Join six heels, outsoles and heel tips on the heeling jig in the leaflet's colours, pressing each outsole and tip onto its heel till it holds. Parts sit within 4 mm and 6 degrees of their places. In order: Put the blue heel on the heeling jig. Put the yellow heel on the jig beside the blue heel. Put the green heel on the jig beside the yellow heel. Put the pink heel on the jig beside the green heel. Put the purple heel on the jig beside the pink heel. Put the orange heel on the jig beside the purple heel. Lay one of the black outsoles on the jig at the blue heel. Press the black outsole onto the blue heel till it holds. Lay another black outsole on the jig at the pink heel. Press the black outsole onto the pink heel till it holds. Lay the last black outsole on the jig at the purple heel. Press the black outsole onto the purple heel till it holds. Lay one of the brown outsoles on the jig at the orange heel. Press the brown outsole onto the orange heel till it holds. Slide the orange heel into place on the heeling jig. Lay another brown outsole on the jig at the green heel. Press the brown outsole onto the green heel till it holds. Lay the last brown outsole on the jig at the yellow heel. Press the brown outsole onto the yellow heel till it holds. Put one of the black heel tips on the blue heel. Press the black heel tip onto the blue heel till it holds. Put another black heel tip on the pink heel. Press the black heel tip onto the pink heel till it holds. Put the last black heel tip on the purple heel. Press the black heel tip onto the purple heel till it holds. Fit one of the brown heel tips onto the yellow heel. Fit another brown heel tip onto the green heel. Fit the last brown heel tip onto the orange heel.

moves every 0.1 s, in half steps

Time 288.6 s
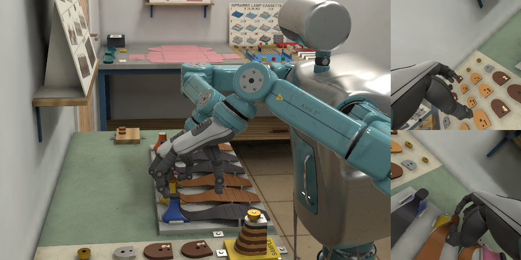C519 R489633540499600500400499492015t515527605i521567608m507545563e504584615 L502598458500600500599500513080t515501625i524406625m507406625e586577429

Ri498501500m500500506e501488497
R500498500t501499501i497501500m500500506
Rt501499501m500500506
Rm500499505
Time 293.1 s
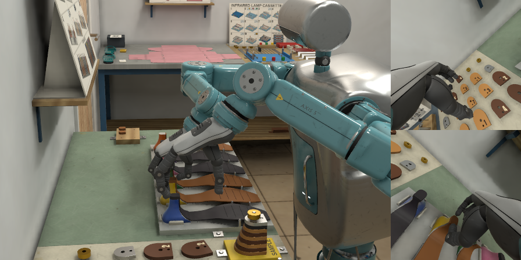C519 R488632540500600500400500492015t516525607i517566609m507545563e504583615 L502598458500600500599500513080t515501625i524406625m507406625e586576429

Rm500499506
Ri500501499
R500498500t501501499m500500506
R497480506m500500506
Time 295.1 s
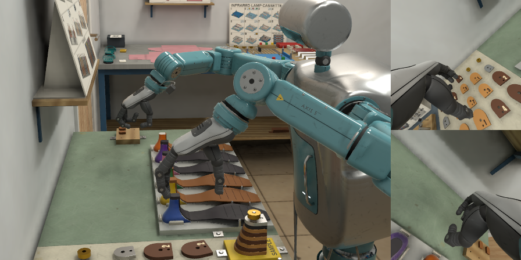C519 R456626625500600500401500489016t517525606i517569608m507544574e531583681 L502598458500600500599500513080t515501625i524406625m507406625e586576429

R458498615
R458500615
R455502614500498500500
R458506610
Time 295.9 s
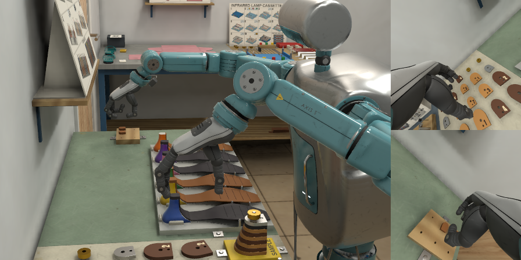C519 R440633665500600500401500487016t517525606i517569608m507544574e534586684 L502598458500600500599500513080t515501625i524406625m507406625e586576429

R499544505
R502526499
hold
hold
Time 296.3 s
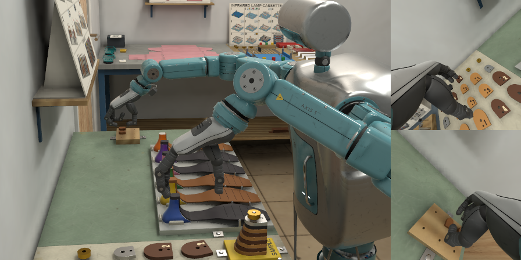C519 R440640666500600500401500487016t517525606i517569608m507544574e535588684 L502598458500600500599500513080t515501625i524406625m507406625e586577429

hold
R500508500500494500500
R500516500500490500500
R500526500500490500500
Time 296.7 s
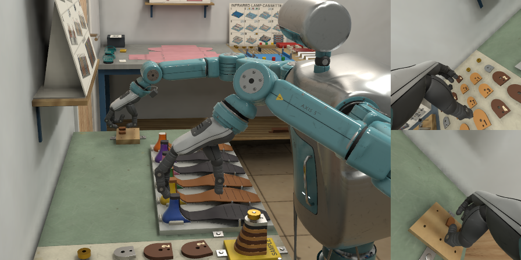C519 R440642666500600500401500483016t517525606i517569608m507544574e534589684 L502598458500600500599500513080t515501625i524406625m507406625e586577429

R500530500500492500500
R500524500500494500500
R500516500
R500508500
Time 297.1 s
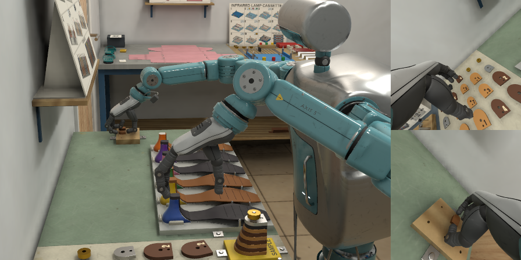C519 R440646666500600500402500479016t517525606i517568607m507544574e534590684 L502598458500600500599500513080t515501625i524406625m507406625e586577429

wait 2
Rt501505500i501496500
hold
Ri501496501
Ri500496501
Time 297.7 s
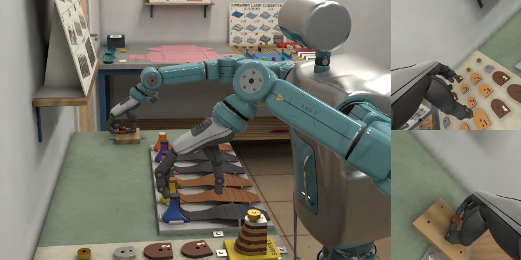C519 R440646666500600500402500479011t517529606i518565607m507544574e534590684 L502598458500600500599500513080t515501625i524406625m507406625e586577429

Rt500499500i500499500
Rt500500499i500498499m500500497
R501500502t500501499
R500492500t500504499i500497499m500500497
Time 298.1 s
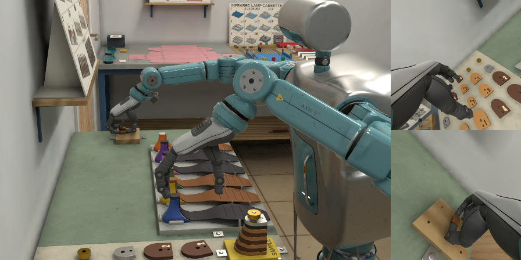C519 R440646666500600500402500479011t518528606i518564607m507544572e534590684 L502598458500600500599500513080t515501625i524406625m507406625e586577429

R500476500m500500497
R500458500i500496499m500500497
R500442500m500500497
R501430497m500500497
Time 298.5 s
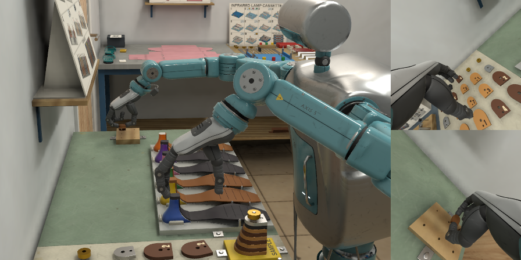C519 R440638666500600500402500480010t517529606i518564607m507544568e534588684 L502598458500600500599500513080t515501625i524406625m507406625e586577429

R508428482m500500497
R519434454e507472505
R533454425500502500500
R543478403
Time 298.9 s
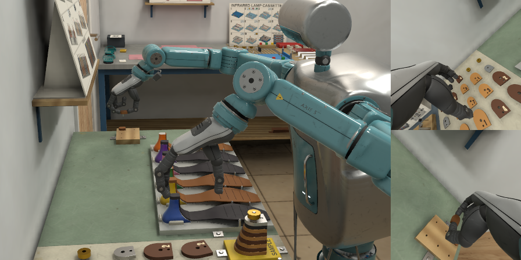C519 R444625657500600500402500480010t517529606i518564608m507544565e536583685 L502598458500600500599500513080t515501625i524406625m507406625e586576429

R548496391499502498500
R548500388499502498500
R550500387500502500500
R550500387500502500500e477494484
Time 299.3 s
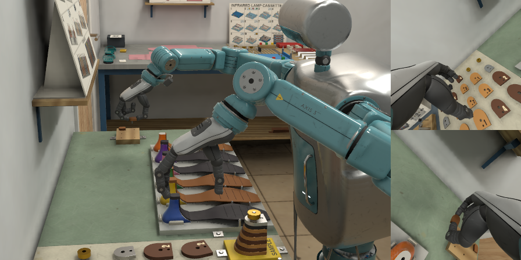C519 R455624634500600501402500482010t517529606i518564608m507544565e535583685 L502598458500600500599500513080t515501625i524406625m507406625e586576429

R547500387499502498500e467488475
R547500387499504498500
R550500387
R550500387
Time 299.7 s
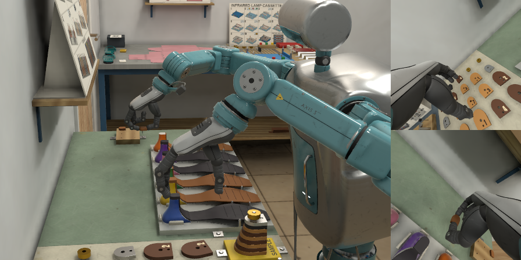C519 R465624610500600500401500484010t517529606i518564608m507544565e526582677 L502598458500600500599500513080t515501625i524406625m507406625e586576429

R548502388499502498500e445492442
R548502388e442486425
R548500388500502500500
R550498387498502501500
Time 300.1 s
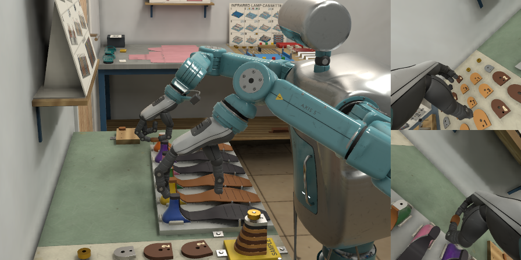C519 R476624586500600500401500485010t517529606i518564608m507544565e514580662 L502598458500600500599500513080t515501625i524406625m507406625e586576429

R549504390
R546508397500502500500e460494399
R535516422
R518524459
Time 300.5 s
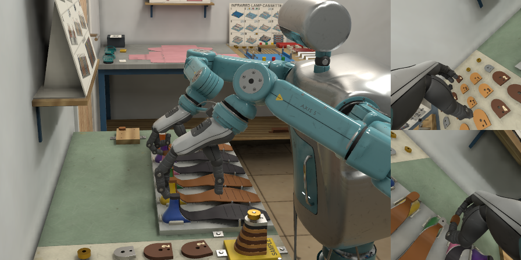C519 R485626565499600500401499487010t517529606i518564608m507544565e506579642 L502598458500600500599500513080t515501625i524406625m507406625e586577429

R505522488
R500512500
hold
R500500500
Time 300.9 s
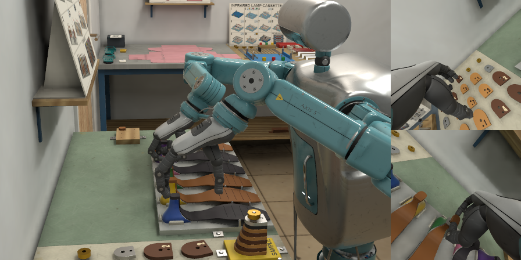C519 R486629563500600500401500487010t517529606i518564608m507544565e505581640 L502598458500600500599500513080t515501625i524406625m507406625e586577429

hold
R500502500
R499504498
R499508498500498500500
R501510497
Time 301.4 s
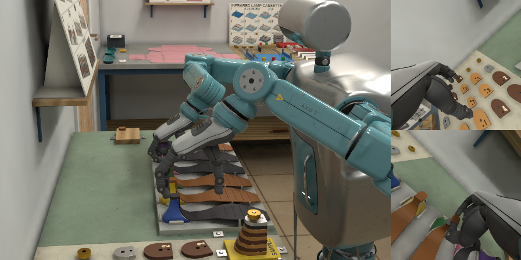C519 R486630563500600500401500486010t517529606i518564608m507544565e505581640 L502598458500600500599500513080t515501625i524406625m507406625e586577429

R502510499
R500506500
R500504500
hold
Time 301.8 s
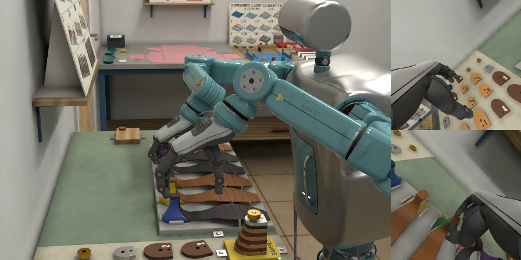C519 R486631563500600500401500486010t517529606i518564607m507544565e505582640 L502598458500600500599500513080t515501625i524406625m507406625e586577429

hold
hold
Rt500507497i501492496
Rt501514494i503486493
Rt502519491i504481490m500501499
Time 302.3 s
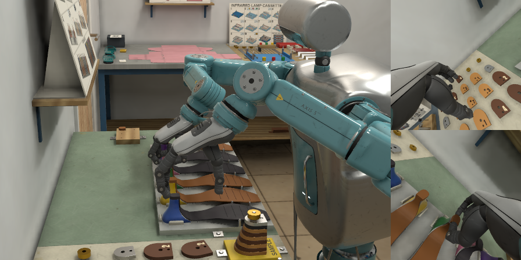C519 R486631563500600500401500486009t517529606i518564607m507544565e505582640 L502598458500600500599500513080t515501625i524406625m507406625e586577429

hold
R500506500t502520490i504481489m500501498
R500514500
R501522502
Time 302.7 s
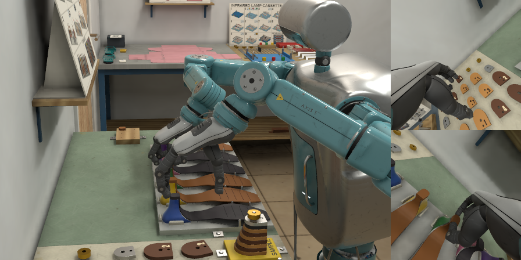C519 R486632563499600500401499486010t517529606i518564608m507545563e505583640 L502598458500600500599500513080t515501625i524406625m507406625e586577429

R501526502
R500530500
R500530500
R501524502
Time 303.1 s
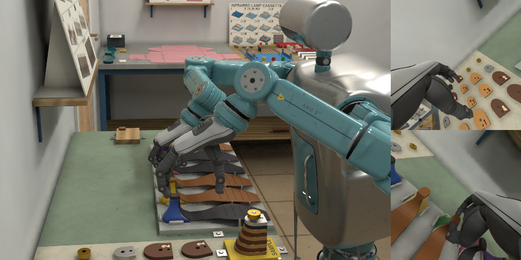C519 R486634563498600499401498486010t517529606i518564607m507545563e505584640 L502598458500600500599500513080t515501625i524406625m507406625e586576429

hold
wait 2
R500514500
R500506500
R501498502
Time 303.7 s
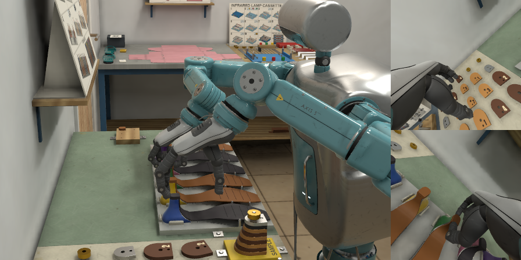C519 R486634563499600500401499486010t518529606i518564607m507545563e505584640 L502598458500600500599500513080t515501625i524406625m507406625e586577429

R501490502
R500490500
hold
hold
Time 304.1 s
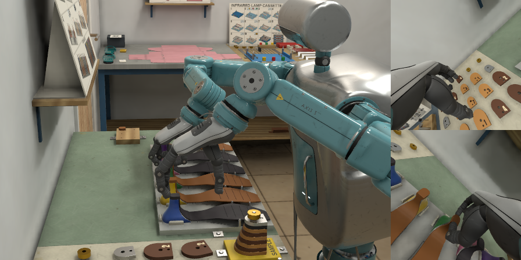C519 R486632563500600500401500486010t518529607i518564608m507545563e505584640 L502598458500600500599500513080t515501625i524406625m507406625e586577429

hold
R498504501
R496508500e501498502
R496508500
hold
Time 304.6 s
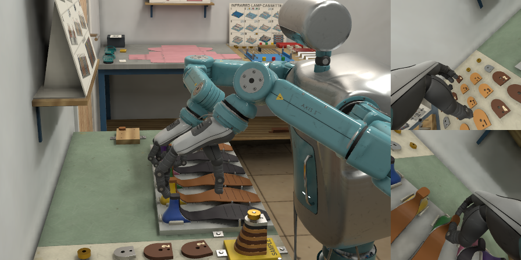C519 R486633563500600500401500486010t518529607i518563608m507545563e505583640 L502598458500600500599500513080t515501625i524406625m507406625e586576429

hold
hold
Rt501511495i502490495
Rt500499500i500499500
Ri500501500
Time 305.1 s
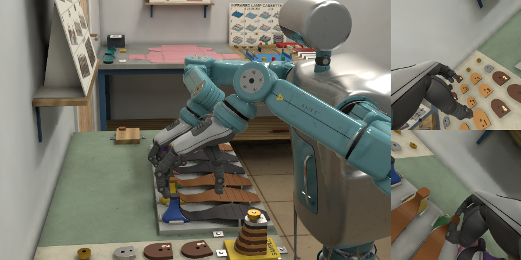C519 R486633563500600500401500486011t518529607i518563608m507545563e505583640 L502598458500600500599500513080t515501625i524406625m507406625e586576429

Rt500498500i500502500
Rt500498500i500503500
Rt499497500i499503500
Rt499497500i499503500
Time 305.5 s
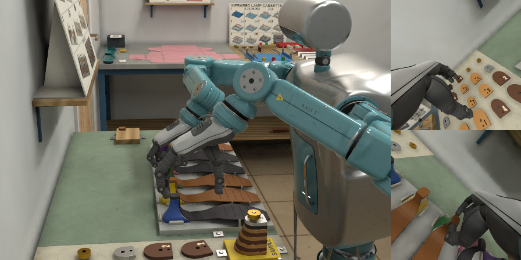C519 R485634563500600500401500486015t517526607i517567608m507545563e505583640 L502598458500600500599500513080t515501625i524406625m507406625e586576429

Rt499497500
R499488503t500499500m500499502
R498468508t500501500m500499505
R489460532m500500506
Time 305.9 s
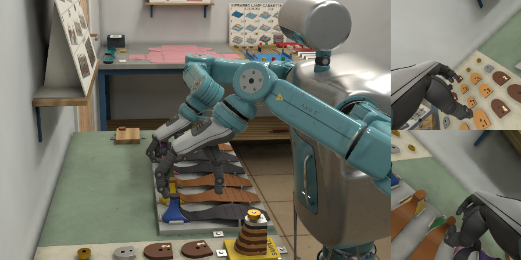C519 R485629564500600500401499486017t517524607i517568608m507544566e506582641 L502598458500600500599500513080t515501625i524406625m507406625e586576429

R471468570m500500506
R458480599m500500506e536490594
R454492612e548496602
R455498614e555504598
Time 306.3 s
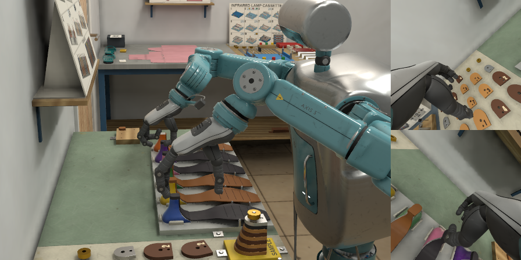C519 R476626585500600500401500486016t517525607i517568608m507544573e513580659 L502598458500600500599500512080t515501625i524406625m507406625e586576429

R454500615m500500502e558508589
R452500616e560510579
R452500616e561504569
R452500616
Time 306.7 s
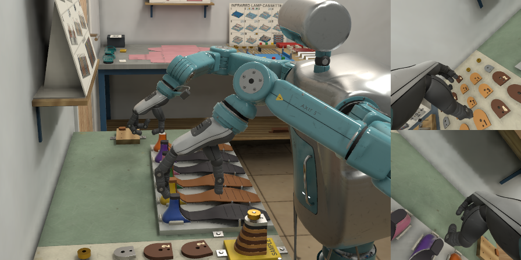C519 R466626610500600500401500486016t517525607i517568608m507544574e525582676 L502598458500600500599500512080t515501625i524406625m507406625e586576429

R454500615500502500500
R454502615
R452500616
R452500616
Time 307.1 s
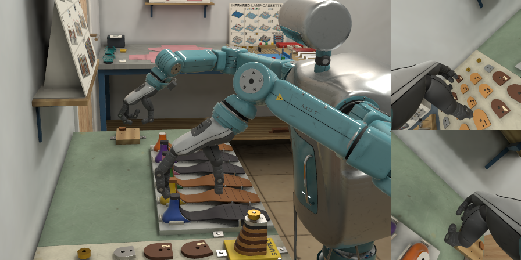C519 R456626635500600499401500486016t517525607i517568608m507544575e535583685 L502598458500600500599500513080t515501625i524406625m507406625e586576429

R454500615
R454500615
R454500615e504496502
R454504615
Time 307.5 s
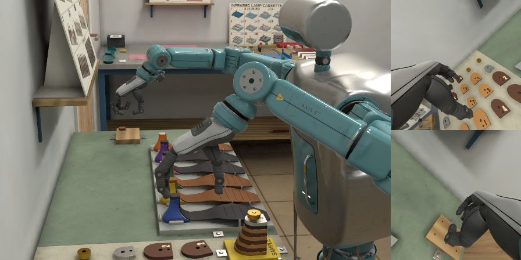C519 R446626659500600499401500486016t517525607i517568608m507544575e538583687 L502598458500600500599500513080t515501625i524406625m507406625e586576429

R455508610
R463526588
R476548558
R489560529
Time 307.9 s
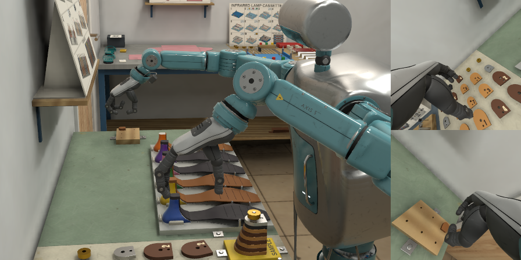C519 R439633675500600499401500486016t517525607i517568608m507544575e535586684 L502598458500600500599500513080t515501625i524406625m507406625e586576429

R496554509
R498536501
R500516500
R500504500
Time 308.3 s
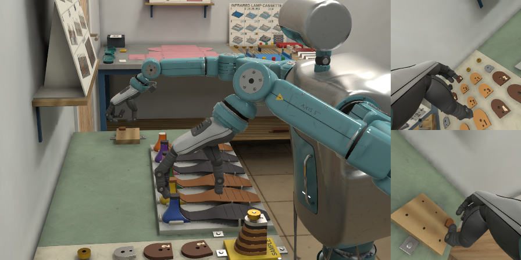C519 R439639676500600500401500487016t517525607i517568608m507544575e534588684 L502598458500600500599500513080t515501625i524406625m507406625e586576429

hold
hold
R500508500500498500500
R500516500500496500500
R498526501500496500500
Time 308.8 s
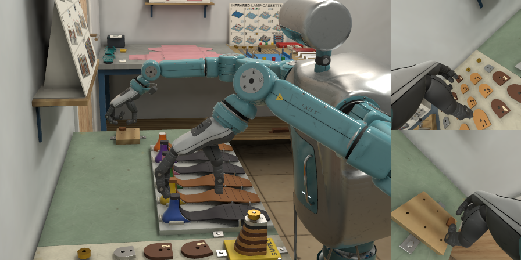C519 R439642676500600500401500485016t517525607i517568608m507544575e534589684 L502598458500600500599500513080t515501625i524406625m507406625e586576429

R498530501
R500524500500498500500
R500516500
R500508500
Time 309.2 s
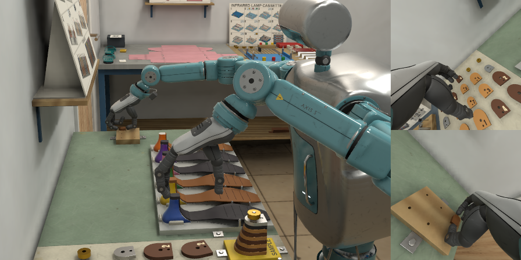C519 R439646676500600500401500484016t517525607i517568608m507544575e534591683 L502598458500600500599500513080t515501625i524406625m507406625e586576429

hold
hold
Rt501505500i501495500
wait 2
Rt500499500i499500500
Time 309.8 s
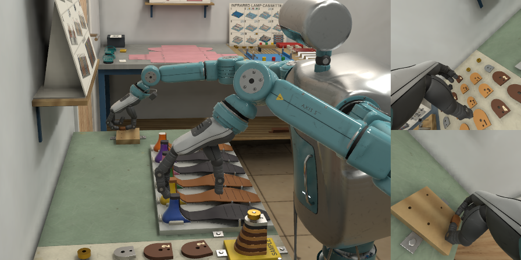C519 R439646676500600500401500484011t517528607i518565608m507544575e534591683 L502598458500600500599500513080t515501625i524406625m507406625e586576429

Rt500500499i500498499m500500499
Rt500501499i500497499m500500497
R500498500t500502499
R500492500t500503499i500497499m500500497
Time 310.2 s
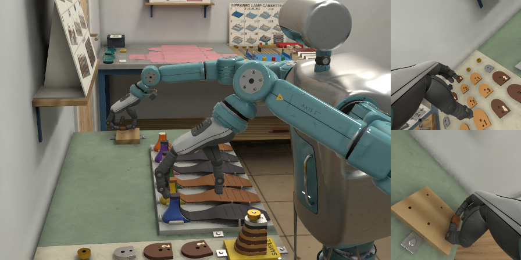C519 R439646676500600500401500484010t517528606i518564607m507544572e534591683 L502598458500600500599500513080t515501625i524406625m507406625e586576429

R500478500t500503499i500496499m500500497
R500460500m500500497e502480503
R500442500i501496499m500500497e502474503
R502430499e502474503
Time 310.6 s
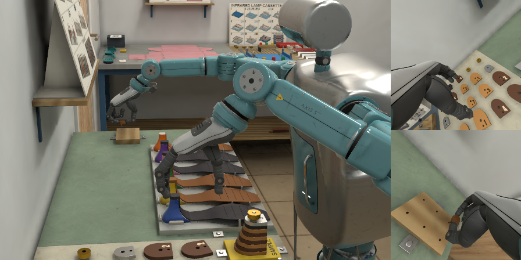C519 R439638676500600500401500484010t517529606i518564608m507544569e534588684 L502598458500600500599500513080t515501625i524406625m507406625e586576429

R513428486m500500497
R530434464
R551452440500502500500
R568478421m500500498
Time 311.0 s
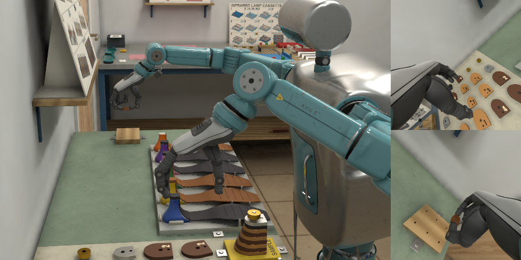C519 R445625669499600500401499484010t517529606i518564608m507544566e539583687 L502598458500600500599500513080t515501625i524406625m507406625e586576429

R575494410499502498500
R577500406499502498500
R580502407499502498500
R580502407499502498500
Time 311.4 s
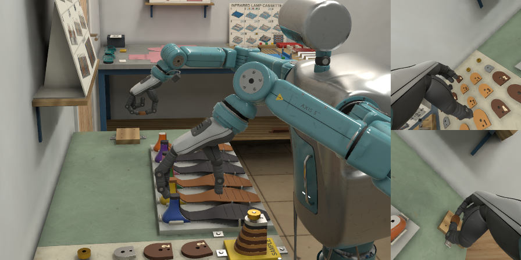C519 R461624650499600500401499486010t517529606i518564608m507544564e547584692 L502598458500600500599500513080t515501625i524406625m507406625e586576429

R577504409499502498500
R573510414499502498500
R554518434e495496499
R527524466
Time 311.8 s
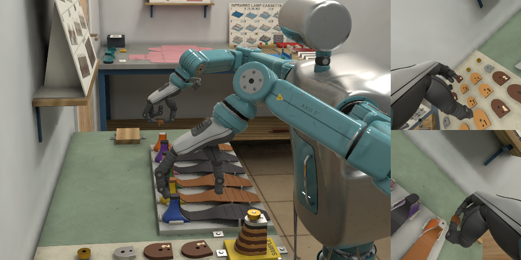C519 R476626633499600500401499488010t517529606i518564608m507544564e548583692 L502598458500600500599500513080t515501625i524406625m507406625e586576429

R507522489
hold
hold
R500500500
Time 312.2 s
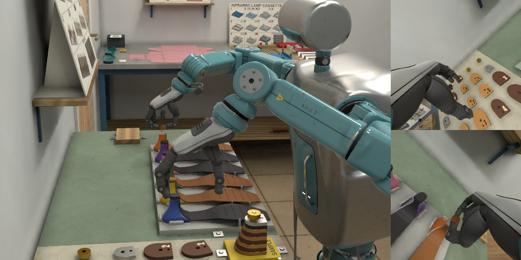C519 R477629631500600500401500487010t517529606i518564608m507544564e548584692 L502598458500600500599500513080t515501625i524406625m507406625e586576429

hold
R501502502
R501504502500502500500
R501508502
R500510500500502500500
